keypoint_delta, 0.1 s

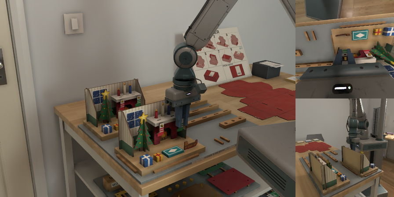R 114 449 950, 0 100 0, -82 0 -57, 15. Camera 549, 0 36 93, 100 -1 0

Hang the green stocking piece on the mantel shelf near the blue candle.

R498502502495500497505500503
